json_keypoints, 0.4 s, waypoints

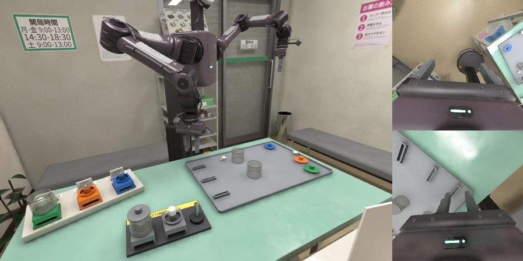R 171 -423 111, 0 0 -100, -100 3 0, 35. L 483 284 376, 0 0 -100, 0 -100 0, 110. Base. Camera 465 -1060 452, -37 86 -35, 93 38 -5
{"right": {"points": [171.3, -423.1, 231.0, 198.5, -424.3, 111.0, 143.7, -422.5, 111.0]}, "left": {"points": [483.0, 284.2, 496.2, 482.9, 219.4, 376.1, 482.9, 349.4, 376.3]}, "base": [0.0, 0.0, 0.000]}

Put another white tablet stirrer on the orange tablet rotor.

{"right": {"points": [226.0, -353.6, 213.7, 252.1, -362.4, 93.7, 200.4, -344.0, 93.7]}, "left": {"points": [483.1, 284.3, 496.2, 483.0, 219.5, 376.1, 483.1, 349.5, 376.3]}, "base": [0.0, 0.1, 0.000]}
